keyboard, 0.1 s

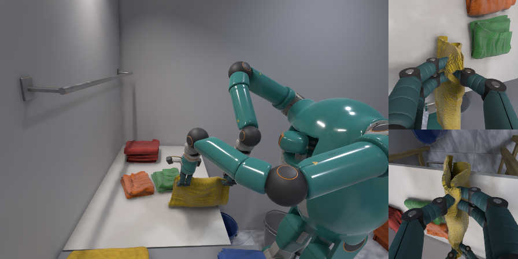R 157 440 777, -22 92 33, 12 36 -93, 0, tips 0 -5 143, 12 10 145, -12 12 146. L -21 438 751, -20 89 40, -10 -43 90, 0, tips 0 6 143, 12 -10 145, -12 -8 145. Base. Camera 1356, 2 29 96, 100 -6 0

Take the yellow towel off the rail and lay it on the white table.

R> f10 s9 L> d1 f9 s9
